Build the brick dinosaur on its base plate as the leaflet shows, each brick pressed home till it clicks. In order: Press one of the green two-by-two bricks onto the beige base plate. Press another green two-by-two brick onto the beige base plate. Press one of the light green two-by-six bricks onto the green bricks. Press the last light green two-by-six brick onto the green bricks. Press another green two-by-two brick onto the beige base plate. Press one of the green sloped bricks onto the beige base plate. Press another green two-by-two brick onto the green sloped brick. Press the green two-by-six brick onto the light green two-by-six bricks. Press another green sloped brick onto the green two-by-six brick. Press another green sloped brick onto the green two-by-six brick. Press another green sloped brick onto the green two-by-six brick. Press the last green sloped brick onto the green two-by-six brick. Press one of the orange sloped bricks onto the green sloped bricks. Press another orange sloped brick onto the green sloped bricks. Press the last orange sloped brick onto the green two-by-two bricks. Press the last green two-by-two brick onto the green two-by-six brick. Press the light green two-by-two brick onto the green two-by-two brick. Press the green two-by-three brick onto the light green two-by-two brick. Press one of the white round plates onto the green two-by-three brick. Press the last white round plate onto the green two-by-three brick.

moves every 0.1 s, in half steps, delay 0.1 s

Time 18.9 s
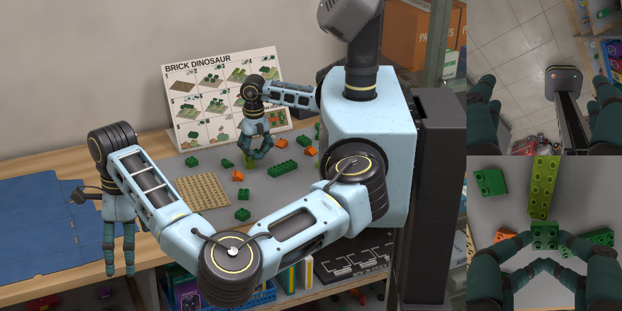C529 R504734664503600500594497533024t519481630i519521631m481504625r481495625e579684642 L443679483500600500508500600112t519566631i519434631m481434631r481566631e493651432

R331504431501506501500e344510510
R344512429500506503500e350520487
R375518438e380524475
R410524451
R447522468501500504500
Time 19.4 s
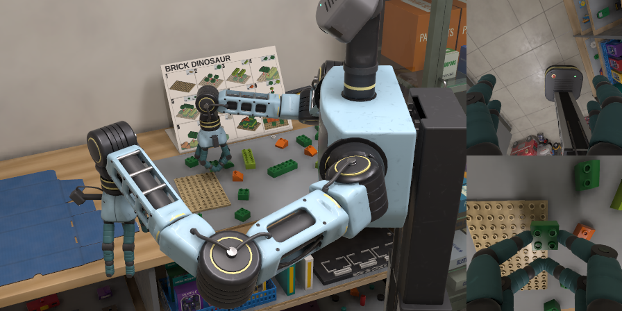C529 R474736652504600501595496530024t519481630i519521631m481504625r481495625e550686644 L443679483500600500508500600112t519566631i519434631m481434631r481566631e493651431

R475520483
R492514491500500503500
R499508496
hold
hold
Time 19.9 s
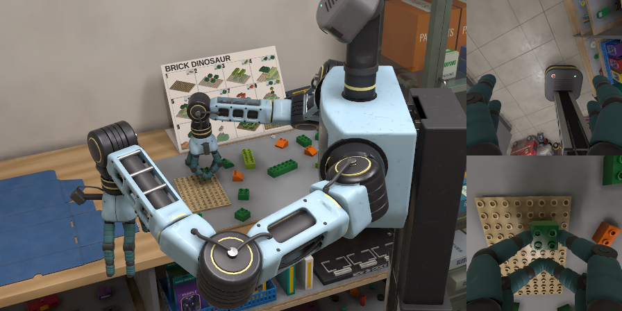C529 R469739649503600501596497529024t519481630i519521631m481504625r481495625e544688642 L443679483500600500508500600112t519566631i519434631m481434631r481566631e493651431

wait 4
R504498499
hold
R504496499t500531484i500453466
hold
hold
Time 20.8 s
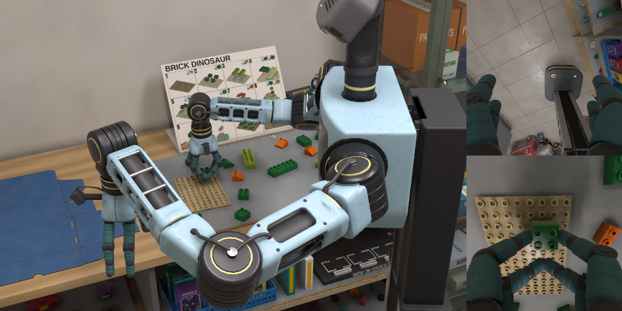C529 R469739649502600501596497529024t519481630i519521631m481504625r481495625e544688642 L443679483500600500508500600112t519566631i519434631m481434631r481566631e493651431

hold
R510506496
R514514494503498500500
R514516494
R510512496
R506508497
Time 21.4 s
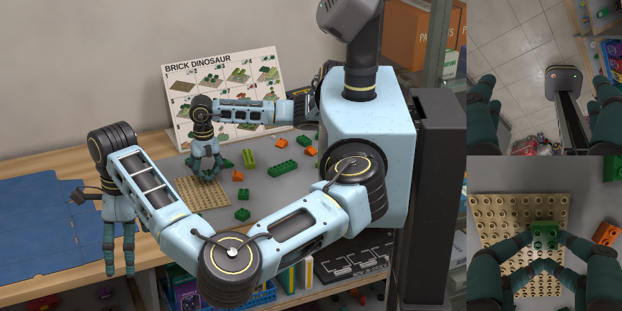C529 R470741648502600502595497530024t519481630i519521631m481504625r481495625e545688642 L443679483500600500508500600112t519566631i519434631m481434631r481566631e493651431

R503508497
R501508499
R501510499
R503514500
R503518500
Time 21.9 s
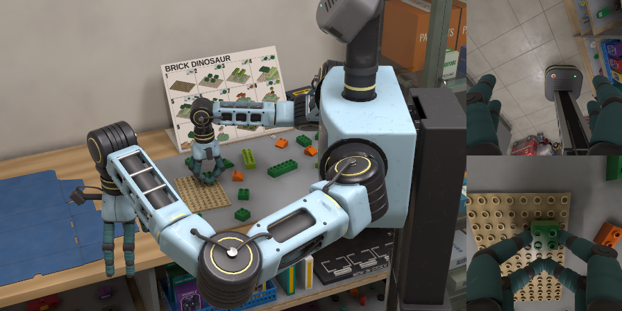C529 R470743648502600502595497530024t519481630i519521631m481504625r481495625e546689642 L443679483500600500508500600112t519566631i519434631m481434631r481566631e493651431

R503520500
R503520500
R503516500
hold
hold
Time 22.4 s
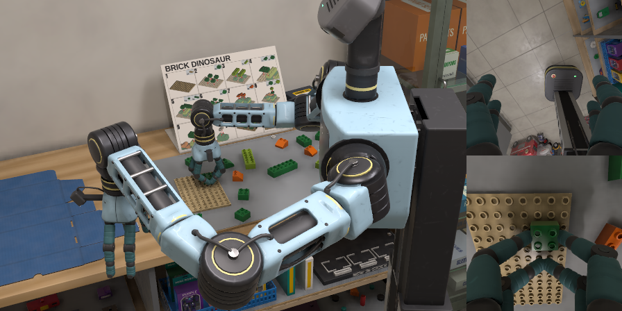C529 R470744648502600503595497530024t519481630i519521631m481504625r481495625e546689641 L444679482500600500508500600112t519566631i519434631m481434631r481566631e493651432

R503510500499500499500t500525488i500462478m500478485r500522485
R501504499500500500500t500509497i500485495m500492496r500508496
R503500497t500499500i500501500m500501500r500499500
R504498499t500496500i500503500m500503500r500497500
Rt500495500i500504500m500505500r500495500
R504494499t500490501i500507500m500516503r500485503
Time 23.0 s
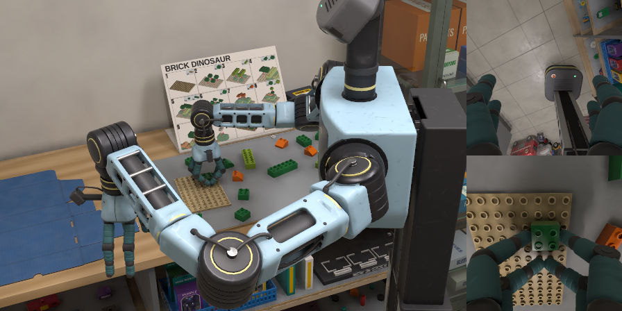C529 R470744648502600504595497530030t519478630i519524631m481507626r481492626e546689642 L443679483500600500508500600112t519566631i519434631m481434631r481566631e493651432

R503474500t500489501m500518504r500483504
R499448504500498500500t500493501i500503500m500517504r500484504
R491424523499492501500t500500501m500511503r500489503e484478513
R480414548499486501500t500502500i500501500m500507502r500493502e470470515
R462430587496474501500r500495501e448462515
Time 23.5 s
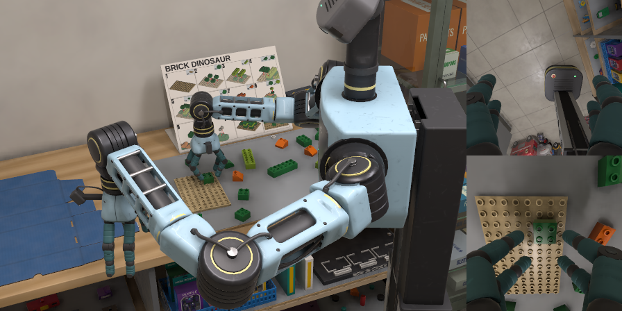C529 R470736650501600503595498532044t519469631i519530631m481526630r481474630e546687643 L443679483500600500508500600112t519566631i519434631m481434631r481566631e493651431

R447460620496464501500e425456509
R441498634496460501500m500502500e408456498
R442526630497460503500
R458540597500470503500
R475540563503478503500
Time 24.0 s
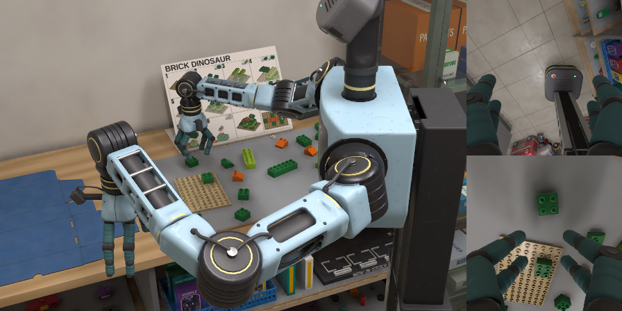C529 R460732670501600499586499551044t519470631i519530631m481530631r481470631e532679644 L443679483500600500508500600112t519566631i519434631m481434631r481566631e493651431

R491528531
R498516513
hold
hold
R501500499
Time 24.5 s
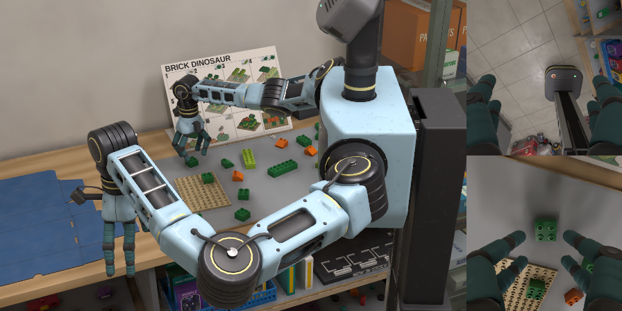C529 R457737678500600500581500559044t519470631i519530631m481530631r481470631e524676642 L443679483500600500508500600112t519566631i519434631m481434631r481566631e493651431

R501498499500500500500
hold
R503498497
hold
R509502494
R513506490
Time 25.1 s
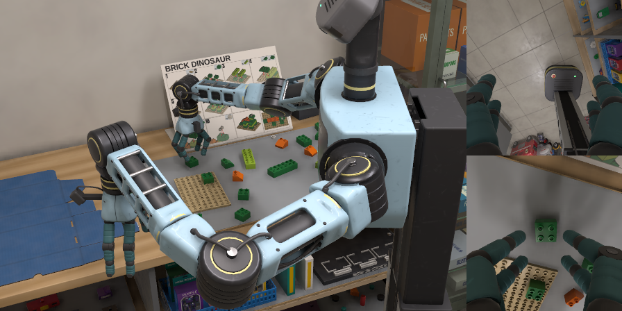C529 R456738678500600500581500559044t519470631i519530631m481530631r481470631e524676642 L443679483500600500508500600112t519566631i519434631m481434631r481566631e493651431

R514514492500498500500
R510522493i500498500m500499500r500501500
R506530497t500505500i500492499m500492499r500508499
R503532497t500504500i500496500m500496500r500504500
R503526497t500510498i500485496m500485496r500515497
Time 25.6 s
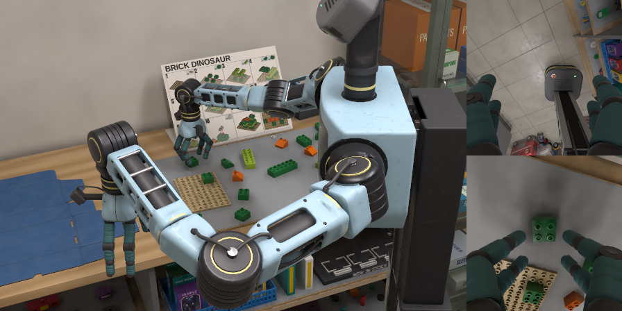C529 R458741677500600500580500560041t519471631i519529631m481529631r481471631e525678642 L443679483500600500508500600112t519566631i519434631m481434631r481566631e493651431

R503516497t500501500i500499500m500499500r500501500
Ri500502501m500502501r500498501
Rt500496501
R501500499m500504501r500496501
Rt500505500i500494500m500494500r500506500
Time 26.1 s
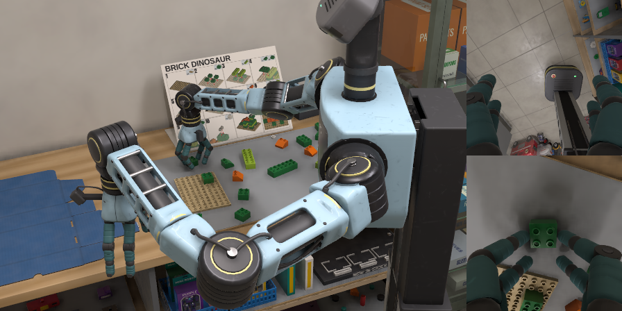C529 R458745677500600500580500560033t519475631i519524631m481523631r481477631e525678641 L443679483500600500508500600112t519566631i519434631m481434631r481566631e493651431

R501498499t500512500i500488500m500488500r500511500
Rr500511500
Rt500499500i500499499m500495500r500505500
Rt500507497i500488495m500492497r500507497
Rt500520491i500469485m500476487r500524487
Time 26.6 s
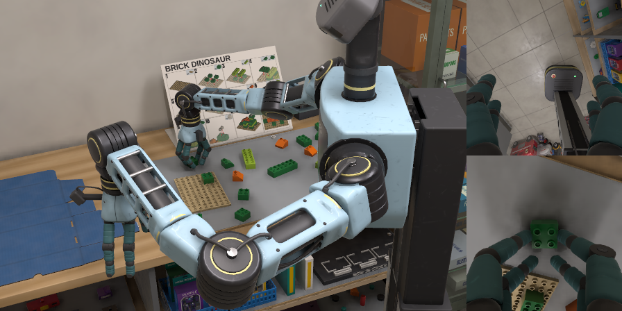C529 R458744677500600500580500560028t519478632i519522633m481515631r481485631e524678641 L443679483500600500508500600112t519566631i519434631m481434631r481566631e493651431

Rt500532484i500455472m500463474r500537474
Rt500534481i500452467m500464472r500536472
Rt500533482m500470476r500531476
Rt500532483i500452466
hold
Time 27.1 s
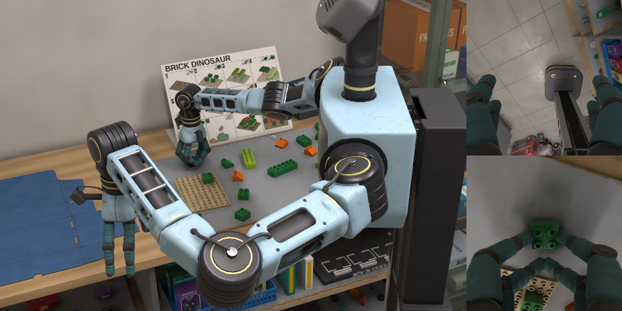C529 R458745677500600500580500560024t519481630i519521631m481505626r481495626e524678641 L443679483500600500508500600112t519566631i519434631m481434631r481566631e493651431

hold
R503478497
R503458492500502500500
R500436472500508500500
R498428443500516500500
R494442400501528499500e525524497
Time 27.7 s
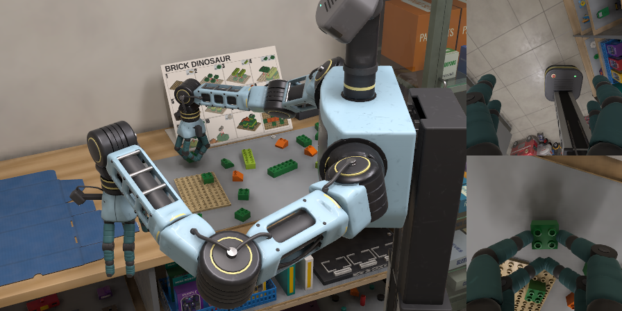C529 R458740676500600500581500559024t519481630i519521631m481505626r481495626e526678642 L443679483500600500508500600112t519566631i519434631m481434631r481566631e493651431

R491468363500538497500e517540480
R489502346500542497500
R491528351499542496500
R494542385499532496500
R496544422500522497500
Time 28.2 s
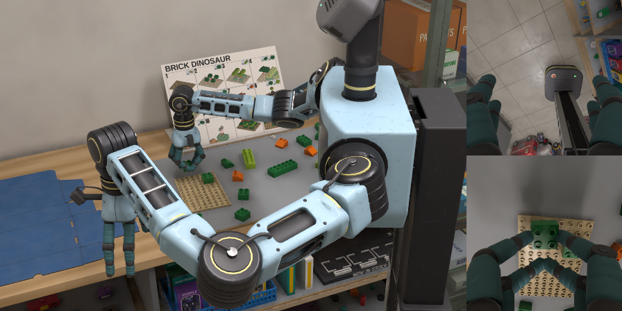C529 R456736651501600501593498536024t519481630i519521631m481505626r481495626e531684640 L443679483500600500508500600112t519566631i519434631m481434631r481566631e493651431

R499530459
hold
R503506492
hold
hold
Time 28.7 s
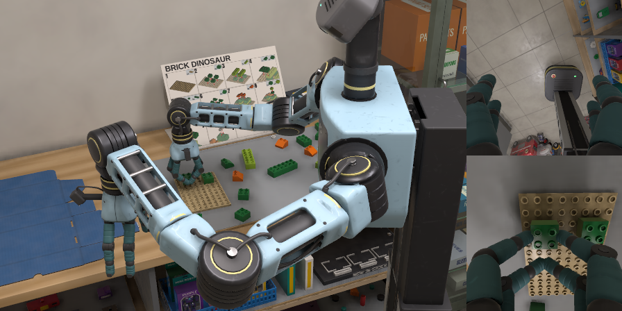C529 R455741644503600501595497530024t519481630i519521631m481505626r481495626e530688636 L443679483500600500508500600112t519566631i519434631m481434631r481566631e493651431

hold
R503502500497500500500
R501504501
R501506501499500499500
R500508500
R501508499
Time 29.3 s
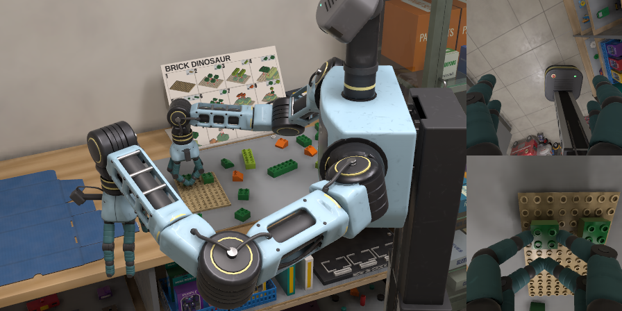C529 R455741643503600500595497530024t519481630i519521631m481505626r481495626e530688636 L443679483500600500508500600112t519566631i519434631m481434631r481566631e493651431

R501510499
R503514500
R503518500
R503520500
R503520500
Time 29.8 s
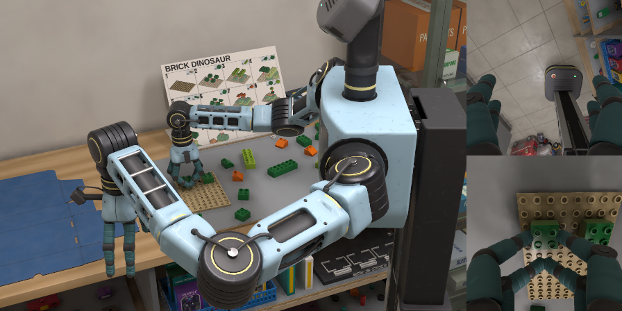C529 R455743643503600501595497530024t519481630i519521631m481505626r481495626e530688635 L444679483500600500508500600112t519566631i519434631m481434631r481566631e493651431

R503518500
hold
hold
hold
R503510500497500500500t500517494i500472488m500483490r500517490
R503504500499500501500t500499500i500499500m500501500r500501500
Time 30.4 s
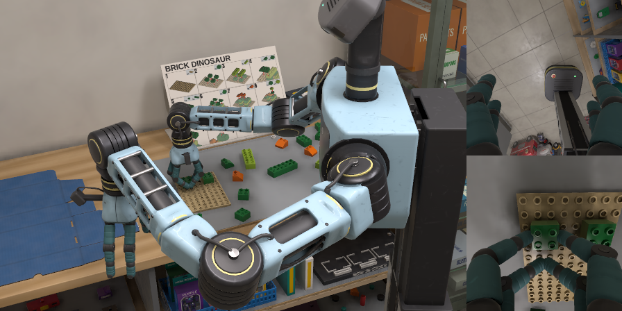C529 R455744643503600502595497530024t519481630i519521631m481505626r481495626e529688635 L444679482500600500508500600112t519566631i519434631m481434631r481566631e493651432

R503502500t500498500i500502500m500502500r500498500
R503500500t500496500i500504500m500504500r500496500
R503496500t500491501i500508500m500515502r500485502
R503492500t500489501i500508499m500517503r500482503
R503474497t500494500i500505499m500517503r500483503
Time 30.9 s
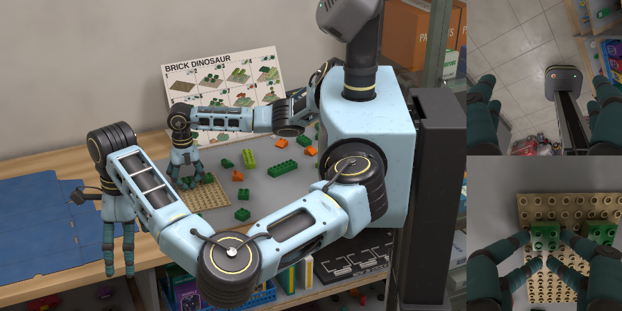C529 R455744643502600501595498530037t519474630i519527632m481513628r481487628e530689635 L443679483500600500508500600112t519566631i519434631m481434631r481566631e493651431

R503452492t500499500i500501499m500511502r500488502
R504422473500504500500i500499500m500507501e498478518
R509404446500508500500t500500501m500505501r500495501e500470525
R516410405499512501500e501470527
R522432369499516501500e498474521
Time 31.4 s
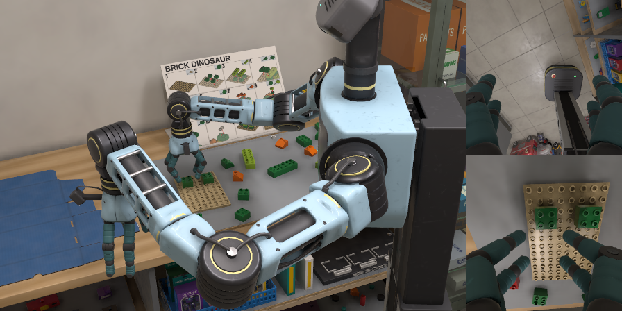C529 R455734640502600501596498528043t519471631i519530631m481527630r481472630e531686638 L443679483500600500508500600112t519566631i519434631m481434631r481566631e493651431

R527468339497520500500e492494500
R530498325497522500500m500501500e485506487
R530530331496522501500e482524470
R525552349496518501500
R521560387496514501500
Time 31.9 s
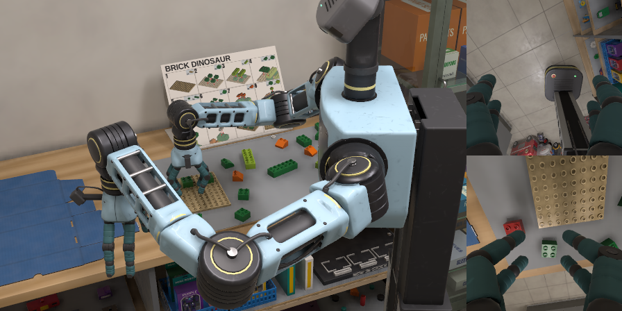C529 R460728612500600501599500516044t519470631i519530631m481530631r481471631e530685639 L443679483500600500508500600112t519566631i519434631m481434631r481566631e493651431

R513554425
R509536460
R506520483
hold
hold
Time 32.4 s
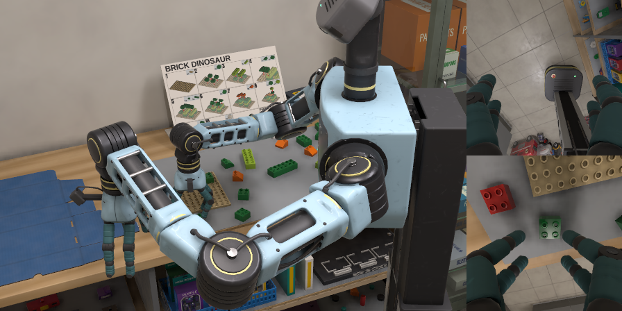C529 R462737596500600500600500510044t519470631i519530631m481530631r481471631e529690634 L443679483500600500508500600112t519566631i519434631m481434631r481566631e493651431

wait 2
R510502499500502500500
R517506500
R517516500
R511524500t500501500i500499500m500499500r500501500
R506532500t500505499i500493499m500493499r500507499
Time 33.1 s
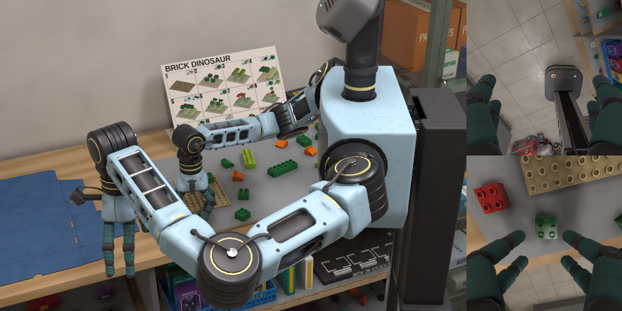C529 R464738596500600500600500509044t519470631i519530631m481530631r481471631e530690634 L443679483500600500508500600112t519566631i519434631m481434631r481566631e493651431

R503534500t500504500i500496500m500496500r500503500
R503528500t500511498i500485497m500485497r500515497
R503518500t500501500i500499500m500499500r500501500
Ri500502501m500502501r500498501
Ri500505501
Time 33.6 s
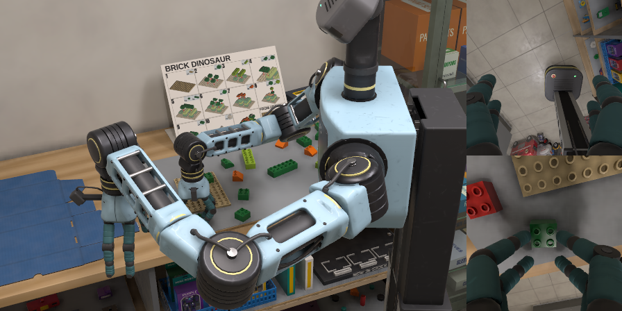C529 R464744596500600500600500509028t519477630i519521630m481520630r481480630e532691633 L443679483500600500508500600112t519566631i519434631m481434631r481566631e493651431

Rt500498501r500496501
Rt500505500i500494500m500494500r500506500
Rt500512500i500488500m500488500r500512500
R503500500t500510500i500491500m500491500r500509500
Rt500509497i500487496m500487496r500513496
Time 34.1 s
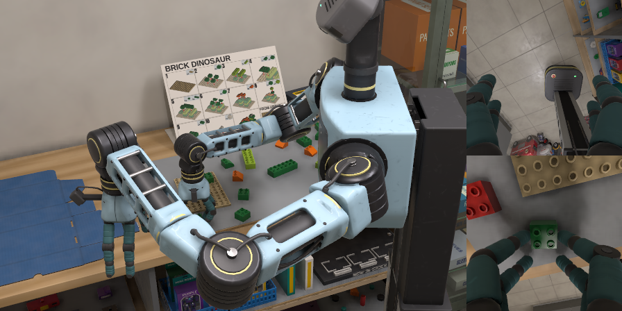C529 R464745596500600500600500509028t519478631i519522631m481521631r481479631e532691633 L443679483500600500508500600112t519566631i519434631m481434631r481566631e493651431

Rt500520490i500469484m500473485r500526485
Rt500531482i500455469m500462472r500538472
Ri500455469m500469476r500531476
Rt500533482i500453467m500471477r500529478
Rt500532483m500471478
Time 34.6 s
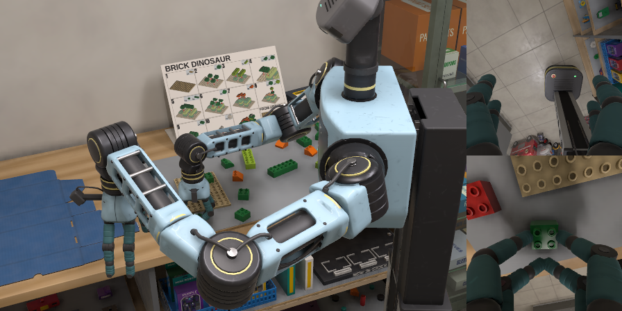C529 R464745596500600500600500509024t519480630i519521631m481505625r481495625e532691633 L443679483500600500508500600112t519566631i519434631m481434631r481566631e493651431

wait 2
R501480501
R500458506
R498436524500496500500
R494426551500490500500
R489442592500482497500
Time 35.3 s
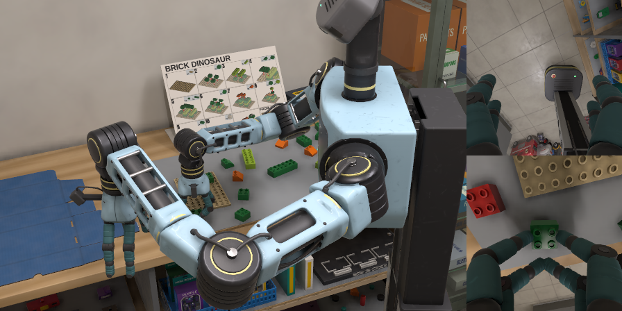C529 R464741597500600500600500509024t519480630i519521631m481505626r481495625e531690635 L443679483500600500508500600112t519566631i519434631m481434631r481566631e493651431

R485468627501476496500
R483502643501474496500
R485526638501474496500
R489540606501480499500e508490511
R495542569
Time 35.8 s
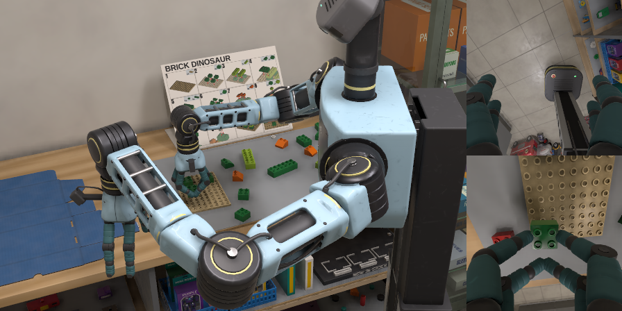C529 R461734617502600500598498522024t519480630i519521631m481505626r481495625e533682642 L443679483500600500508500600112t519566631i519434631m481434631r481566631e493651431

R498530535501494501500
hold
R501506504
hold
hold
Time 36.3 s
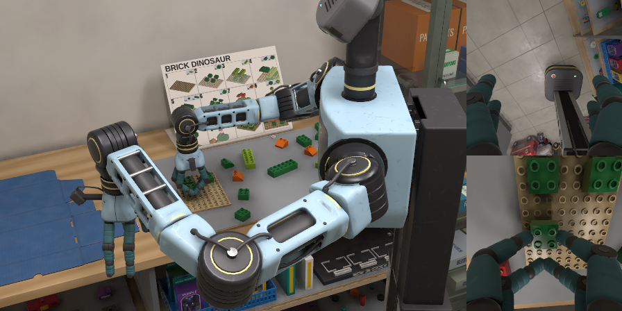C529 R460740628503600500596498529024t519480630i519521631m481505626r481495625e534682643 L443679483500600500508500600112t519566631i519434631m481434631r481566631e493651431

hold
R503502497501498499500
R501504496501498496500
R501506496501498496500
R501508496
R503510497
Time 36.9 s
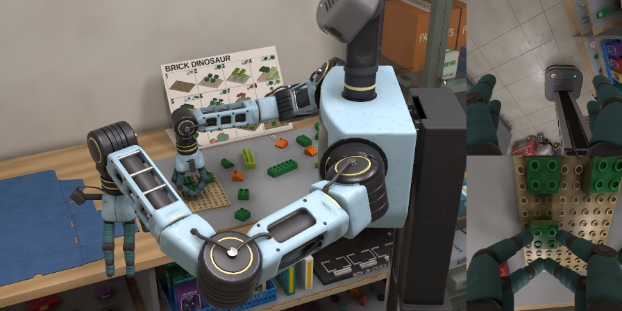C529 R460741628504600501595496530024t519480630i519521631m481505626r481495625e533682642 L443679483500600500508500600112t519566631i519434631m481434631r481566631e493651431

R504510499
R503514500
R503518500
R503520500
R501520501t499531484i500453466
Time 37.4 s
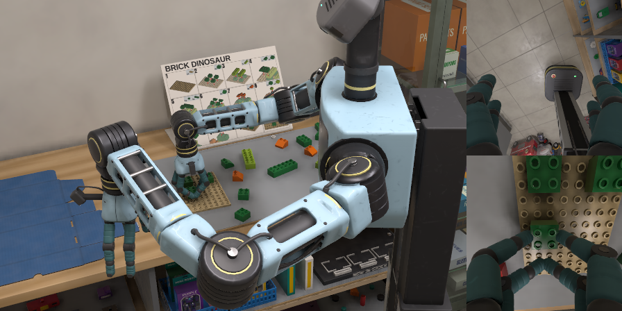C529 R460743628504600502595496530024t519480630i519521631m481505626r481495625e533683642 L444679483500600500508500600112t519566631i519434631m481434631r481566631e493651431

R503518500
R503516500
R503516500t500532483i500453468
hold
hold
R503510500499500499500t500517494i500473488m500484491r500516491
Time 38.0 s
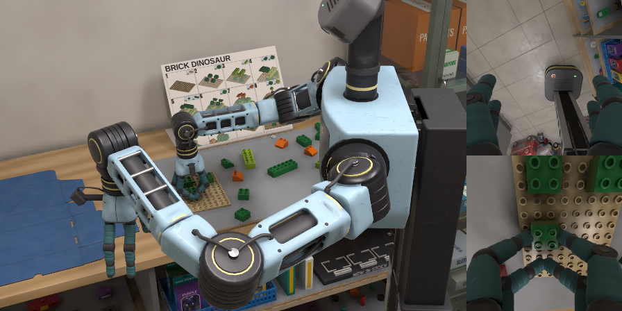C529 R460744628504600503595496530024t518481630i519521631m481505626r481495625e532683641 L444679482500600500508500600112t519566631i519434631m481434631r481566631e493651432

R503504500500500500500t500499500i500499500m500501500r500501500
R503500500t500498500i500502500m500502500r500498500
Rt500495500i500503500m500504500r500496500
R504496499t500491501i500507500m500514502r500486502
R504492499t500490501i500507500m500517504r500483504
R504474499t500495501i500504500m500517504r500483504
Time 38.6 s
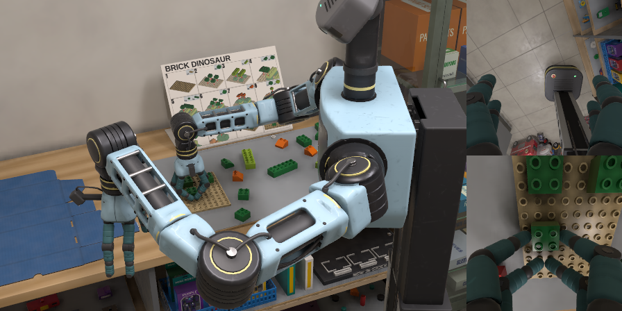C529 R460744628504600503595496530033t519476630i519526631m481510627r481490626e533683642 L443679483500600500508500600112t519566631i519434631m481434631r481566631e493651431

R504452499m500512503r500488503
R508422500500502500500
R518404499500506500500t500499500m500505501r500495501
R551410498499516501500t500499500
R583432496497526503500r500497500
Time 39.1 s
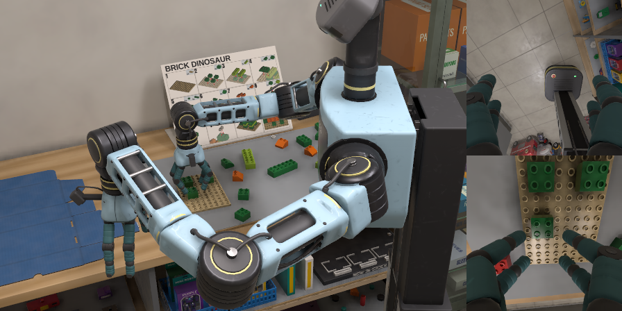C529 R461734628503600503596496529043t519471631i519530631m481527631r481473631e534680644 L443679483500600500508500600112t519566631i519434631m481434631r481566631e493651431

R619466495497538503500e603448553
R641498496497546503500m500501500
R643530494497548503500
R632552491499542501500
R598558488497530500500
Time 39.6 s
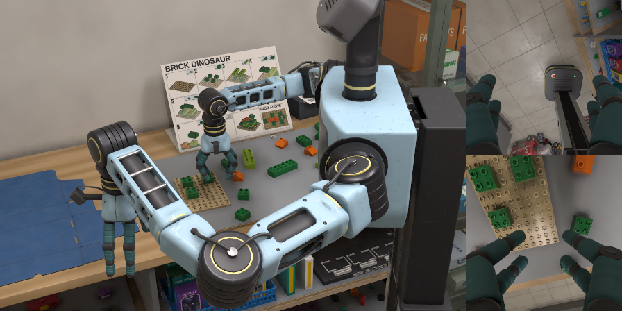C529 R481728628500600501600500504044t519470631i519530631m481529631r481470631e553667655 L444679483500600500508500600112t519566631i519434631m481434631r481566631e493651431

R565552489496520499500
R535536493
hold
hold
R506502500500500500500
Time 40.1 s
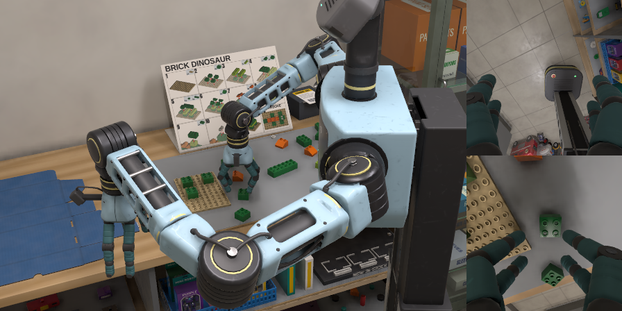C529 R494737627500600500600500490044t519470631i519530631m481530631r481470631e557652659 L443679483500600500508500600112t519566631i519434631m481434631r481566631e493651431

R504500499
hold
hold
R509500497
R514506497
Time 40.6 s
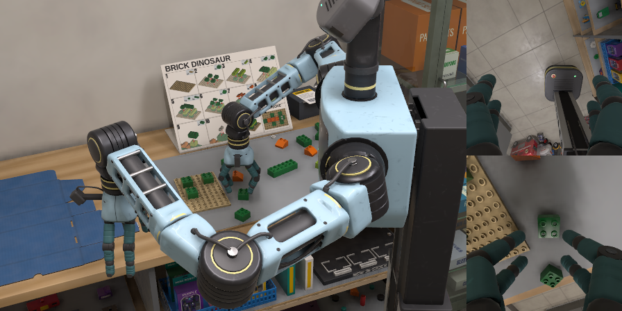C529 R494737627500600500599500490044t519470631i519530631m481530631r481470631e557652659 L443679483500600500508500600112t519566631i519434631m481434631r481566631e493651431

R516514499
R510524499i500498499m500498499r500501500
R506532500t500505499i500491498m500492498r500508499
R503534500t500504500i500497500m500497500r500504500
R503526500t500510498i500485497m500485497r500515497
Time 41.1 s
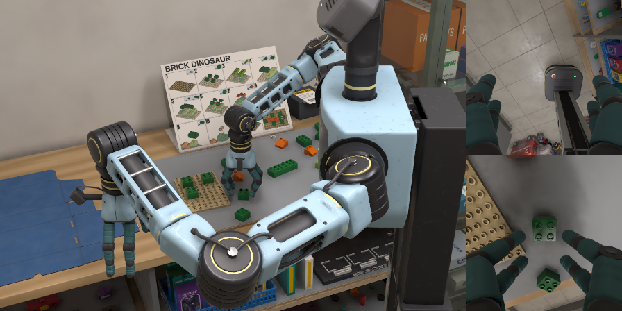C529 R496741627500600500599500490041t519470631i519528631m481528631r481471631e558653658 L443679483500600500508500600112t519566631i519434631m481434631r481566631e493651431

R503516500t500501501i500501501m500501501r500500501
R503508500
Ri500506501
hold
Rt500506500i500494500m500494500r500506500
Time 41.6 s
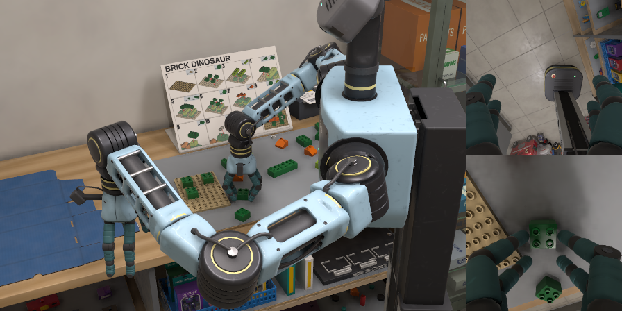C529 R496744627500600500599500490034t519474631i519525631m481525631r481476631e559658658 L443679483500600500508500600112t519566631i519434631m481434631r481566631e493651431

Rt500505499i500495499m500495499r500505499
Rt500514495i500479493m500479493r500521492
Rt500501500i500501500m500495500r500505500
Rt500499500i500501500m500498501r500503501
Rm500502503r500498503
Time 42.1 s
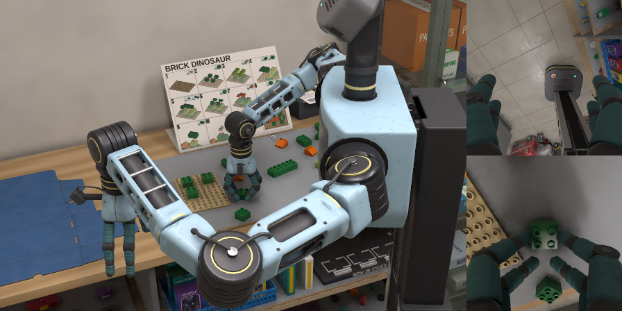C529 R496745627500600500599500490026t519479630i519522631m481515629r481486629e559658658 L443679483500600500508500600112t519566631i519434631m481434631r481566631e493651431

Rt500509497i500486496m500491497r500509497
Rt500521492i500468486m500472485r500527485
Rt500531484i500455472m500461471r500539471
Ri500455470
Rt500531483i500455469m500469475r500531475
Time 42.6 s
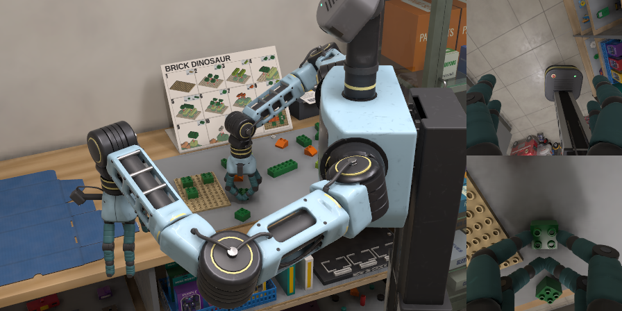C529 R496745627500600500599500490025t519480630i519521631m481505626r481495626e559658658 L443679483500600500508500600112t519566631i519434631m481434631r481566631e493651431

Rt500530484i500454469m500469476r500531476
hold
hold
R501474499
R496446501500496500500
R472418508501484499500
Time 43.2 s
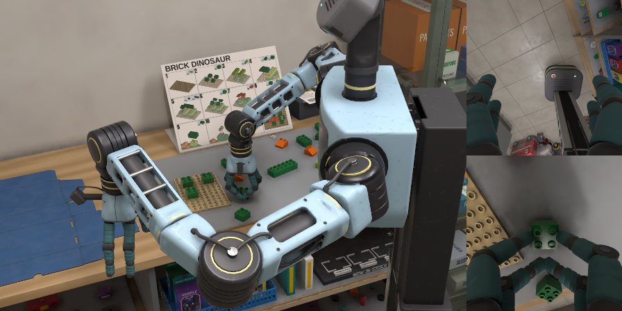C529 R496743627500600500599500490024t519481629i519521631m481505626r481495626e559658658 L443679483500600500508500600112t519566631i519434631m481434631r481566631e493651431

R443412519500468497500
R412452530500450497500
R395502533499440496500
R406544525500444494500
R428556512501458496500
